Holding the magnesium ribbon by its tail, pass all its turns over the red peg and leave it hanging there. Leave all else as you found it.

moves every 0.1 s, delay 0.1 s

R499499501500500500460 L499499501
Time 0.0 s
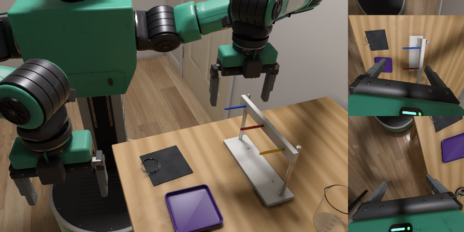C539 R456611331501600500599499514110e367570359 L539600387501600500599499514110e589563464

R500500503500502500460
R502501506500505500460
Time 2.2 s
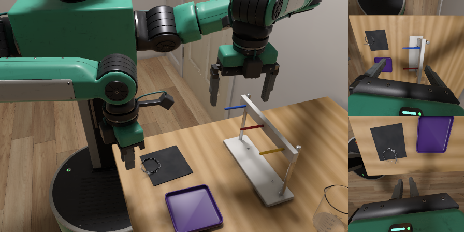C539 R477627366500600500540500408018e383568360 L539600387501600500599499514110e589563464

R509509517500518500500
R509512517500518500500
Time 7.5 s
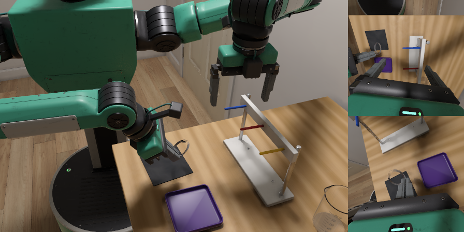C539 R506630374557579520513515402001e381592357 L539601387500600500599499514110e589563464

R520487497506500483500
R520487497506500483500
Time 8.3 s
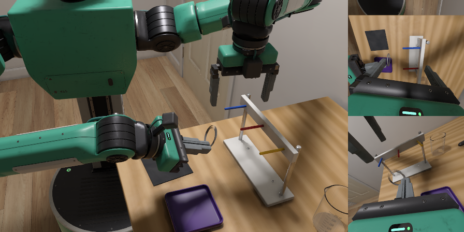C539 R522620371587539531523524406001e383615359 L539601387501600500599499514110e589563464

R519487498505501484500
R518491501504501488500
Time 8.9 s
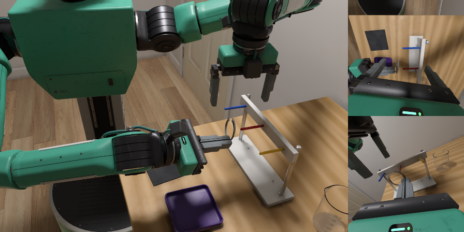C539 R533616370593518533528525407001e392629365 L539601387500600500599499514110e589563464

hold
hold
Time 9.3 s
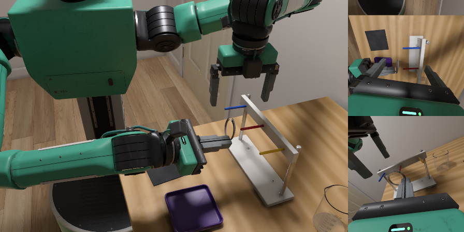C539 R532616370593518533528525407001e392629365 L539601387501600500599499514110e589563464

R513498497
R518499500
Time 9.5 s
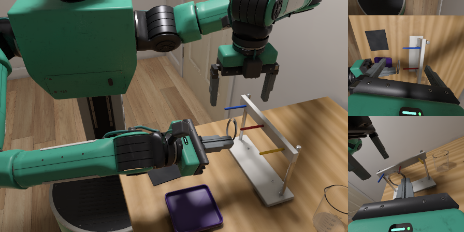C539 R534616370593518533528525407001e393629365 L539600387501600500599499514110e589563464

R520500504
R520504507
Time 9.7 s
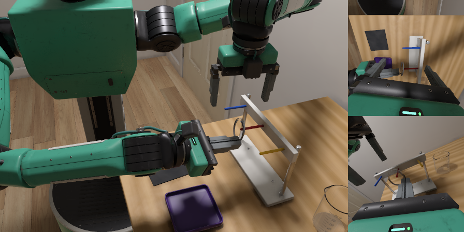C539 R539616370593518533528525407001e397629366 L539601387501600500599499514110e589563464

R517509508
R512512507
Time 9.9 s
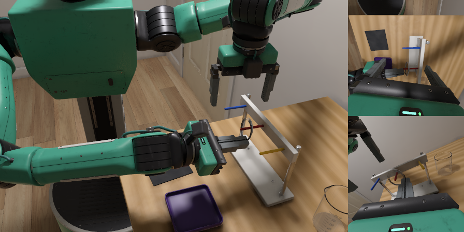C539 R543617371593518533528525407001e401629368 L539601387501600500599499514110e589563464

R507511505
R504508505
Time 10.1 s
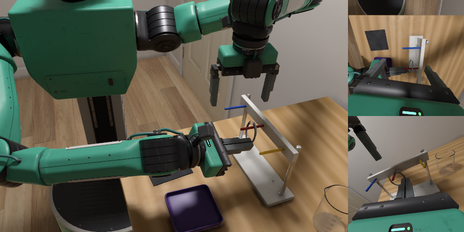C539 R546621373593518533528525407001e405631370 L539601387501600500599499514110e589563464

R502506503
R500503502
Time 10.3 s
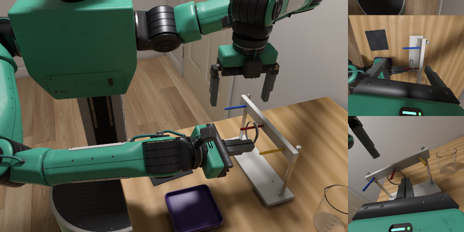C539 R547622373593518533528525407001e405631370 L539601387501600500599499514110e589563464

hold
hold
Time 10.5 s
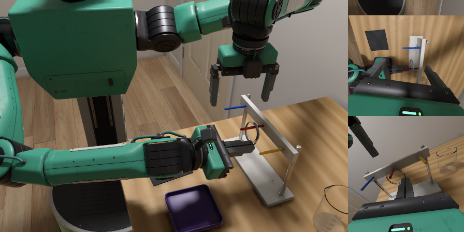C539 R547623373593518533528525407001e405632370 L539601387501600500599499514110e589563464

hold
R499498501500500500523
hold
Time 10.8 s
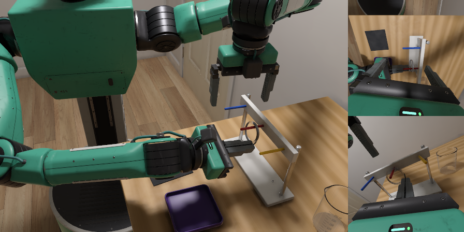C539 R547623373593518533528525407004e405631370 L539601387501600500599499514110e589563464

R499499501
hold
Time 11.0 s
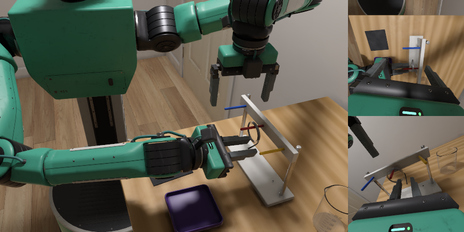C539 R547623373593518533528525407024e405631370 L539601387501600500599499514110e589563464

hold
hold
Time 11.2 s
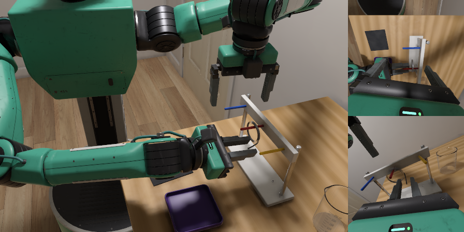C539 R547623373593518533528525407024e405631370 L539601387501600500599499514110e589563464

R496498500
R492497498
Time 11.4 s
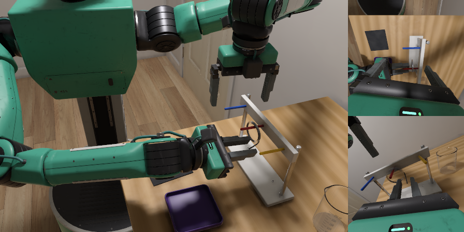C539 R547623373593518533528525407024e405631370 L539601387501600500599499514110e589563464

R484495495
R475492493
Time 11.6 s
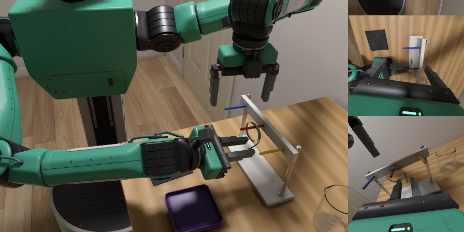C539 R545622373593518533528525407024e404632370 L539601387500600500599499514110e589563464

R468486491
R463479489
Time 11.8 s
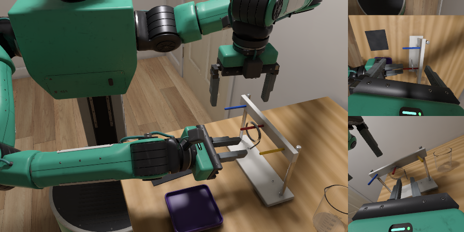C539 R539620371593518532528525407024e400631368 L539601387500600500599499514110e589563464

R466478489
R474483492
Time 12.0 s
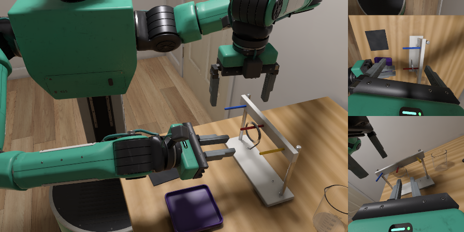C539 R531616368593518532527525407024e393630365 L539601387500600500599499514110e589563464

R485490496
R494495500
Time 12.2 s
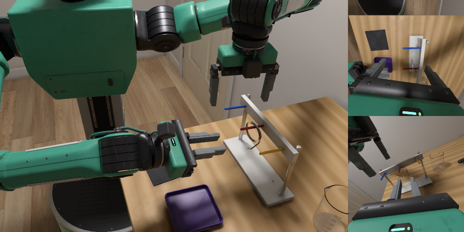C539 R526613366593518532528525407024e388628364 L539600387501600500599499514110e589563464

hold
hold
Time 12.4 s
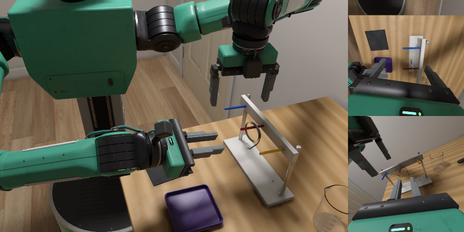C539 R526612366593518533528525407024e386628363 L539601387500600500599499514110e589563464

hold
hold
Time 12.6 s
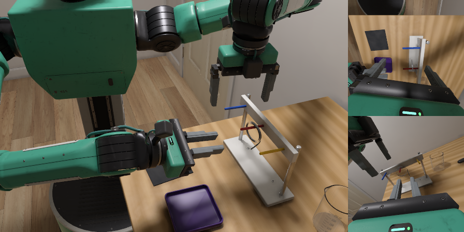C539 R526612366593518533528525407024e386628363 L539601387500600500599499514110e589563464

hold
hold
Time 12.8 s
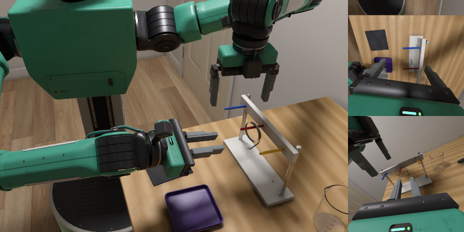C539 R526612366593518533528525407024e386628363 L539601387501600500599499514110e589563464

hold
hold
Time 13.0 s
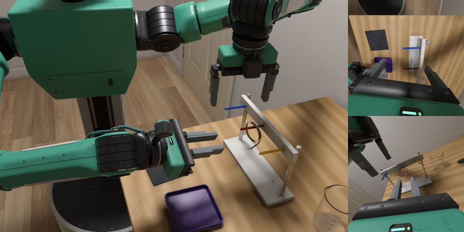C539 R526612366593518533528525407024e387628363 L539601387501600500599499514110e589563464

hold
hold
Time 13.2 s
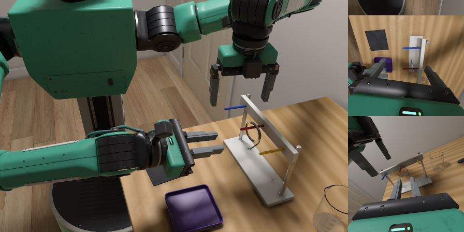C539 R526612366593518533528525407024e387628363 L539601387501600500599499514110e589563464

hold
hold
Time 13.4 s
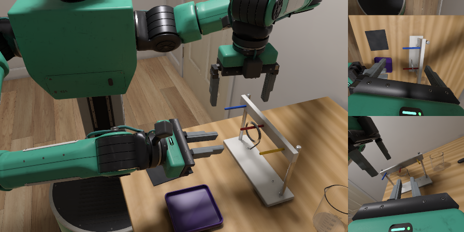C539 R526612366593518533528525407024e387628363 L539601387501600500599499514110e589563464

hold
hold
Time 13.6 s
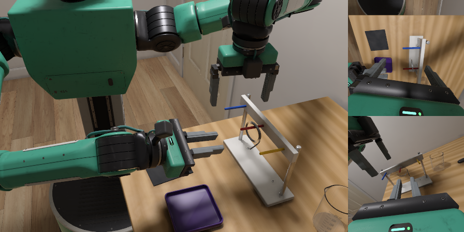C539 R526612366593518533528525407024e387628363 L539601387501600500599499514110e589563464

done
